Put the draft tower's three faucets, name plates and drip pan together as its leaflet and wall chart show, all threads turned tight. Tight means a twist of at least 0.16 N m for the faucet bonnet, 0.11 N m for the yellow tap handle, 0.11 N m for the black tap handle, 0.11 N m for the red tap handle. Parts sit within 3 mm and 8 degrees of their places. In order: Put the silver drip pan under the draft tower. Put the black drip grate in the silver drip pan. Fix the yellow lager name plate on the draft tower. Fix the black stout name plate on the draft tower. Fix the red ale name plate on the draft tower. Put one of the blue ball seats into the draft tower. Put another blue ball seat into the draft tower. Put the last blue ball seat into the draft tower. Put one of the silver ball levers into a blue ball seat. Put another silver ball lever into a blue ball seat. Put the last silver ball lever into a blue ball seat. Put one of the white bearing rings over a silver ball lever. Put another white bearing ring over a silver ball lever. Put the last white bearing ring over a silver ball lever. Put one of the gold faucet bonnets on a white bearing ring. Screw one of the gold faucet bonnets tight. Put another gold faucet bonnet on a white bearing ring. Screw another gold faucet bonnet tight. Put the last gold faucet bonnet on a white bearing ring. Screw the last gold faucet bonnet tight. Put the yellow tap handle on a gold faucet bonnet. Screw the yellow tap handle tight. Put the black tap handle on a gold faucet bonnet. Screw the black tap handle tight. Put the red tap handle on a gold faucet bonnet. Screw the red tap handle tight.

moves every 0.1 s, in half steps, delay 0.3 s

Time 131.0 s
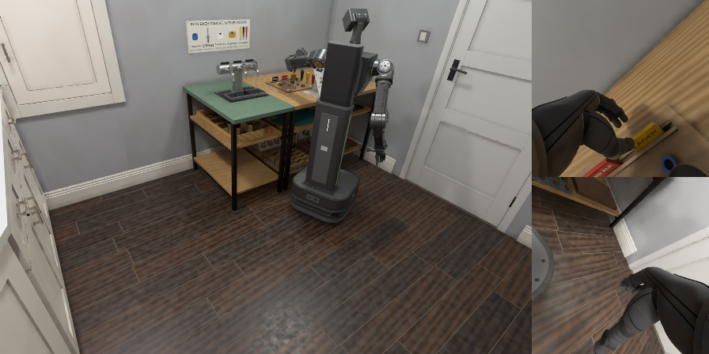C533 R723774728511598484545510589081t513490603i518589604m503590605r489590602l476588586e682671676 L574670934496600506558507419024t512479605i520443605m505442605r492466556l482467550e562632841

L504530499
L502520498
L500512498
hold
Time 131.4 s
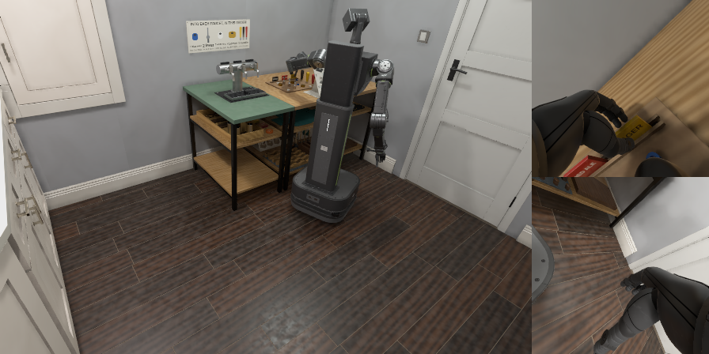C533 R723774728511598484545510589081t513490603i518589604m503590605r489590602l476588586e682671676 L576678934496600506558507419024t512479605i520443605m505442605r492466556l482467550e564635841

hold
hold
hold
hold
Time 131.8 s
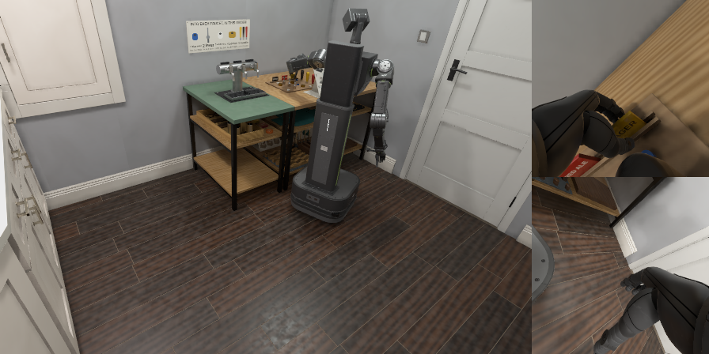C533 R723774728511598484545510589081t513490603i518589604m503590605r489590602l476588586e682671676 L576681934496600506558507419024t512479605i520443605m505442605r492466556l482467550e565636841

L503496497
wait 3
Lt500496500i500502500m500503500
Lt500494500i500504500m500505500
Li500504500m500505500
Lt500495500i500504500m500505500
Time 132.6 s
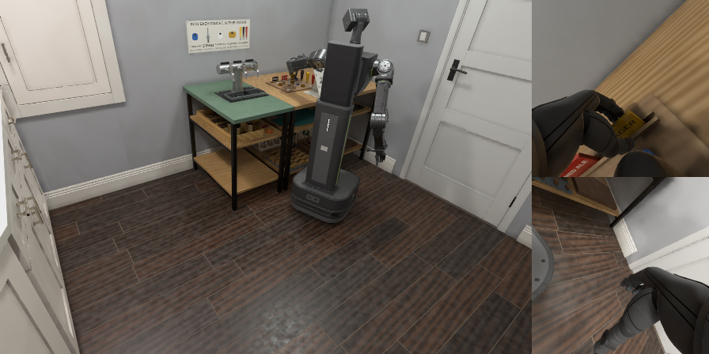C533 R723774728511598484545510589081t513490603i518589604m503590605r489590602l476588586e682671676 L576681934496600506558507419023t512478605i520443605m505443605r492466556l482467550e565636841

Lt500495500i500504500m500505500
Lt500495500i500504500m500505500
Lt500495500i500505500m500505500
Lt500495500i500505500m500505500
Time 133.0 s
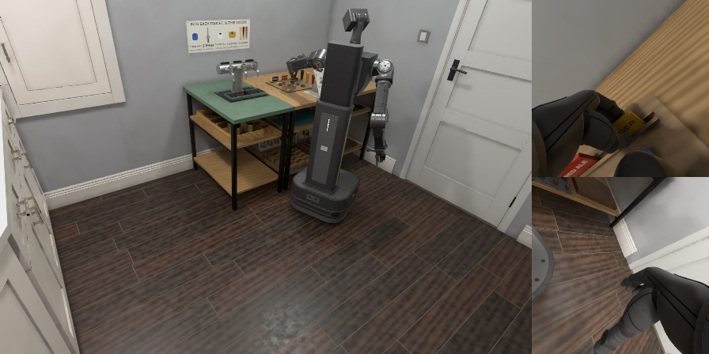C533 R723774728511598484545510589081t513490603i518589604m503590605r489590602l476588586e682671676 L576681934496600506558507419012t512472605i520447605m505449605r492466556l482467550e565636841

Lt500500499i500505500m500501500
Lt500500499i500505500m500500499
Lt501490497i499503499m500505498r500500499
Lt502482494i498505497m500508496r500500498l501500498
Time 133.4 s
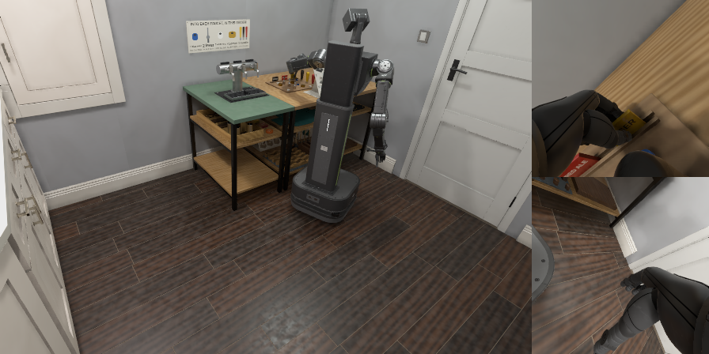C533 R723774728511598484545510589081t513490603i518589604m503590605r489590602l476588586e682671676 L576681934496600506558507419003t512469605i520453606m505453606r492466556l482467550e565636841

Lt503476491i498507496m499510495r500500497
Lt503479491i498509496m499510495
Lr500500498l501500498
Lm499511494r500500498
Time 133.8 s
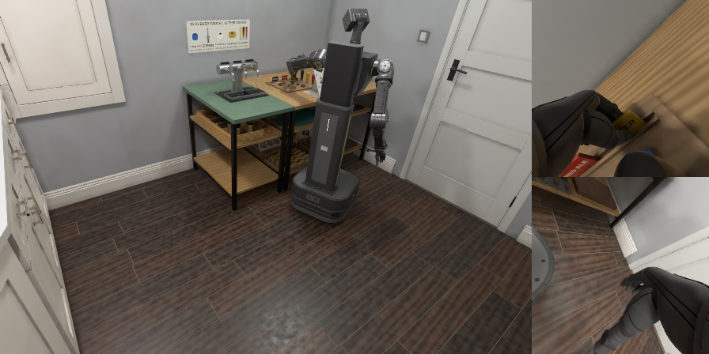C533 R723774728511598484545510589081t513490603i518589604m503590605r489590602l476588586e682671676 L576681934496600506558507419001t512467605i520454605m506454606r492466554l482467549e565636841

Lr500500498l500500498
hold
Lt502480492r500500498l500500498
hold
hold
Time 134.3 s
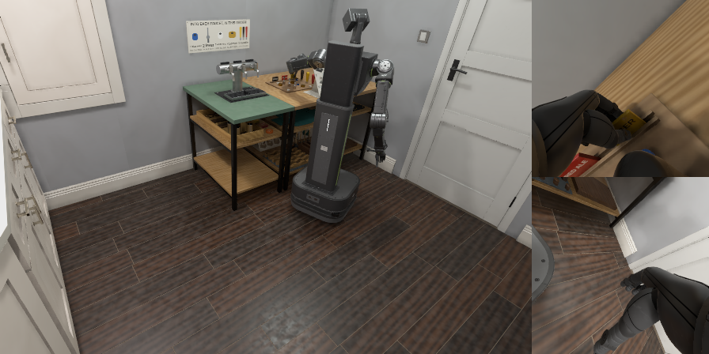C533 R723774728511598484545510589081t513490603i518589604m503590605r489590602l476588586e682671676 L576681934496600506558507419001t513467604i520454605m505454606r492467551l482467546e565636841

L500492498r500499498l500499499
L500486498
L500476498
L500468498
L500462498r500499499l500499499
L500460498
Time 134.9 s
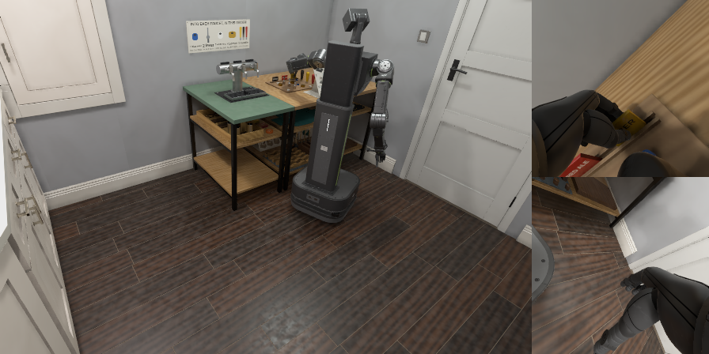C533 R723774728511598484545510589081t513490603i518589604m503590605r490590602l476588586e682671676 L576680934496600506558507419001t512467605i520454605m505454605r492466548l482466544e564636841

L500470498
L500482498
Lr499499499
hold
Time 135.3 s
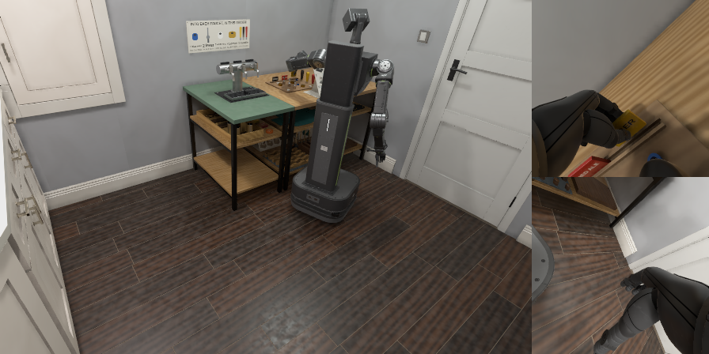C533 R723774728511598484545510589081t513490603i518589604m503590605r489590602l476588586e682671676 L576674934496600506558507419001t512467605i520454605m505454605r492465547l482465543e564634841

hold
L495474495502506500500
L487448493504512501500
L477416491506520501500
L472398489508526502500
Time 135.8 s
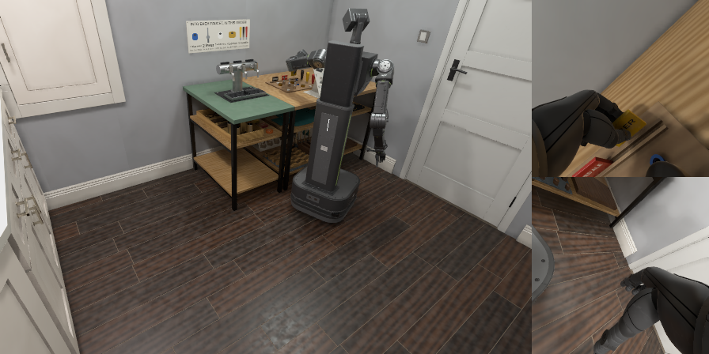C533 R723774728511598484545510589081t513490603i518589604m503590605r489590602l476588586e682671676 L576673934496600506558507419001t512467605i520454605m505454605r491464547l482465543e564634842

L469388491508530502500
L469386491510530502500
L471392491508528502500
L476404490508524502500
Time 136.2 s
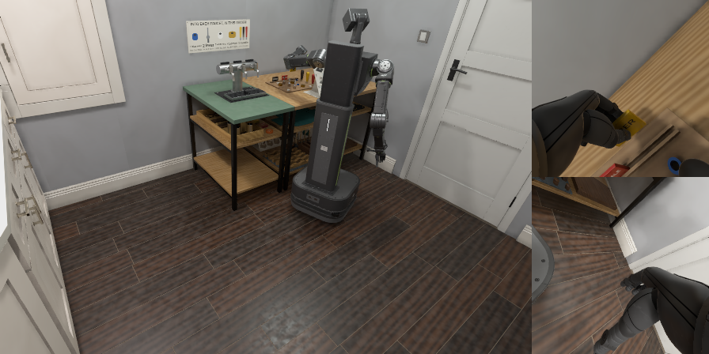C533 R723774728511598484545510589081t513490603i518589604m503590605r489590602l476588586e682671676 L573662934496600509550510414001t512467605i520454605m505454605r491464547l482465543e558628839

L479418491506520501500
L483434494506516501500
L489456495504512501500
hold
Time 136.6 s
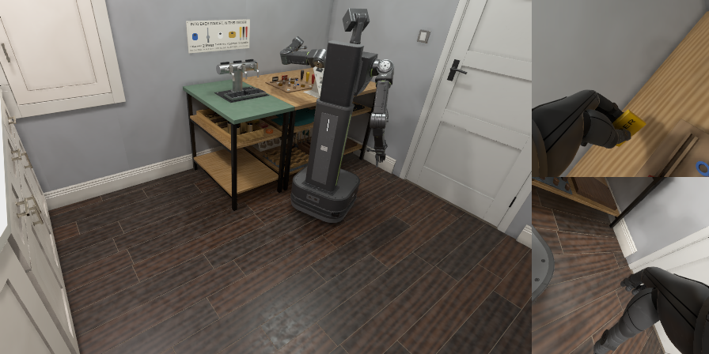C533 R723774728511598484545510589081t513490603i518589604m503590605r489590602l476588586e682671676 L568644932496599514535515408001t512467605i520454605m505454605r491464547l482465543e550619835

hold
hold
hold
hold
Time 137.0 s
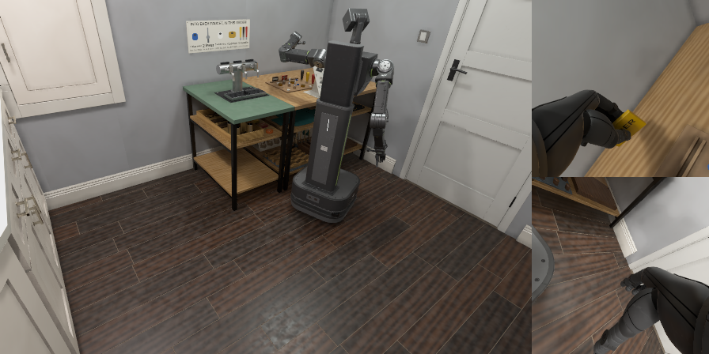C533 R723774728511598484545510589081t513490603i518589604m503590605r489590602l476588586e682671676 L566636932497598517527517405001t512467605i520454605m505454605r491464547l482465543e548615833

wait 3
R500498500 L500496498e500492502
R500490500e500488500 L500488498e500486500
R500476498e500476500 L500474498e500474500
R500462498e500462500 L502460498e500462500
R500450498e498450498 L502448498e502452502
R500438500e497444493 L500436498e503450503
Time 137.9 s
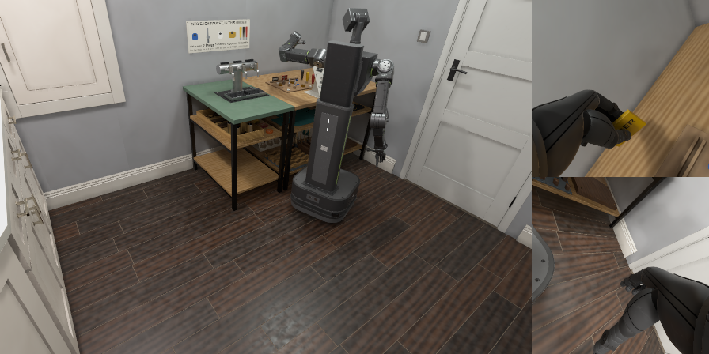C533 R723773728511598484545510589081t513490603i518589604m503590605r489590602l476588586e682670676 L566635932497598517527517405001t512467605i520454605m505454605r491464547l482465543e548613833

R500440500e497444495 L500436498e503450503
R500444498e498446498 L500440498e502450502
R500448498e500448500 L501446496e500448500
R500448498e500448500 L501446496e500448500
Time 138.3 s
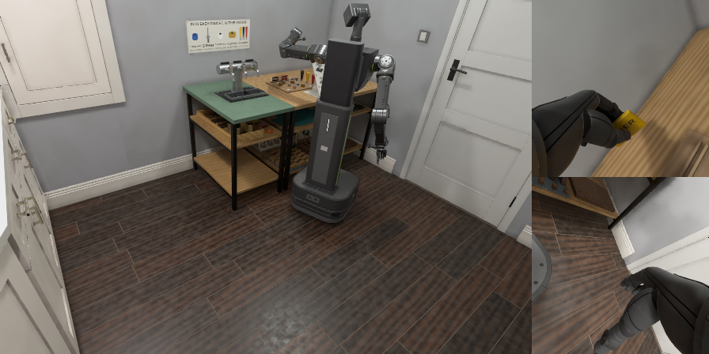C533 R723764728511598484545510589081t513490603i518589604m503590605r489590602l476588586e681661676 L566626932497598517527517405001t512467605i520454605m505454605r491464547l482465543e548605834

R500446498e500446500 L500444498e500448500
R500446498e500446500 L502442498e502446500
R502444498e500446500 L502442498t502481492m500511494e502446500
R502446500e500446500 L502444498e500446500
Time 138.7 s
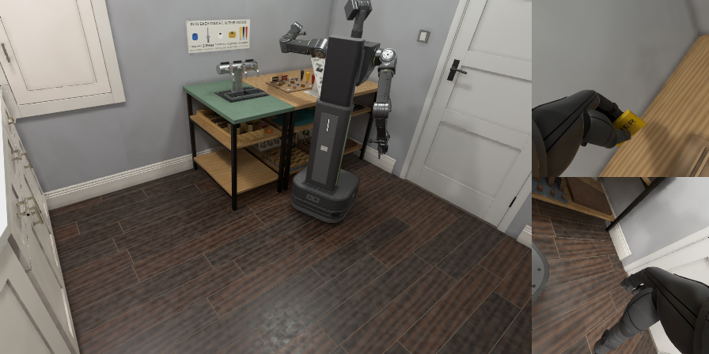C533 R723756728511598484545510589081t513490603i518589604m503590605r489590602l476588586e681654676 L566618932497598517527517405001t512467605i520454605m505454605r491464547l482465543e548598834

R500446500e500446500 L500444498e500446500
R500448500e500448502 L500446498e500446500
R500448498e500448502 L501446496e500446500
R500448498e500446500 L501444496e500446500
